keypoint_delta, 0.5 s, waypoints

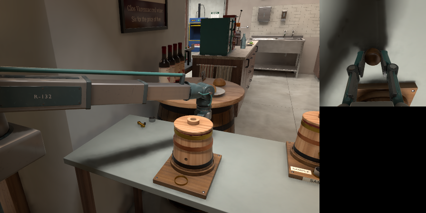R 194 523 953, 0 100 0, 90 0 -44, 29. Base. Camera 557, -1 36 93, 100 2 0

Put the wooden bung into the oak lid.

R488316468525501488473501514 B500500500
